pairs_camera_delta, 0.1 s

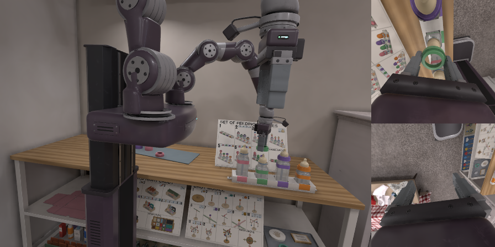R 166 -47 402, -5 98 17, 18 -16 97, 94. L 380 119 1000, -6 98 18, -53 12 -84, 56. Base. Camera 455, 5 -98 -17

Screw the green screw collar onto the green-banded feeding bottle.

R: position x=+0 y=+0 z=+0 | L: position x=+7 y=+32 z=+0 rotation rx=+0.1 ry=-1.4 rz=-0.8 grip=-10 | base forward=+0 left=+0 turn_left=+0.0
